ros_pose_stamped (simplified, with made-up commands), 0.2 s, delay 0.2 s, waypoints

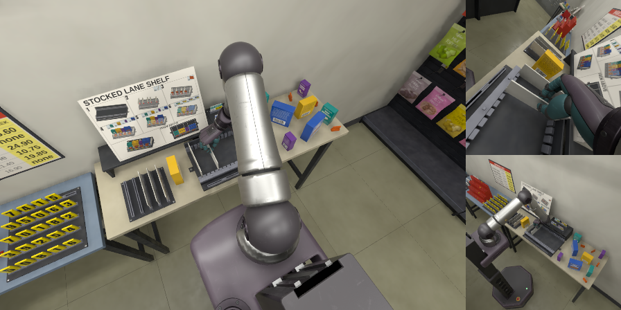R 516 -38 71, 3 4 -100, 4 100 4, 0, tips 15 39 124, 24 53 125, 7 53 125, -10 42 56, -22 42 51. Base. Camera 3 121 901, 45 -24 -86, -47 -88 0
pose: {position: {x: 0.5157, y: -0.0381, z: 0.0706}, orientation: {x: 0.021, y: 1.000, z: 0.019, w: 0.012}}
gripper: {position: 0.0000}
thumb: {thumb_x: 0.0151, thumb_y: 0.0393, thumb_z: 0.1236}
index: {index_x: 0.0236, index_y: 0.0532, index_z: 0.1250}
middle: {middle_x: 0.0069, middle_y: 0.0531, middle_z: 0.1249}
ring: {ring_x: -0.0098, ring_y: 0.0422, ring_z: 0.0560}
little: {little_x: -0.0219, little_y: 0.0418, little_z: 0.0506}
base: {forward: 0.0000, left: 0.0000, turn_left: 0.000}

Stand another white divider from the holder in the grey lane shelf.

pose: {position: {x: 0.5175, y: -0.0393, z: 0.0535}, orientation: {x: 0.018, y: 1.000, z: 0.017, w: 0.012}}
thumb: {thumb_x: 0.0169, thumb_y: 0.0502, thumb_z: 0.1193}
index: {index_x: 0.0222, index_y: 0.0475, index_z: 0.1229}
middle: {middle_x: 0.0061, middle_y: 0.0473, middle_z: 0.1221}
ring: {ring_x: -0.0098, ring_y: 0.0424, ring_z: 0.0558}
little: {little_x: -0.0216, little_y: 0.0418, little_z: 0.0506}
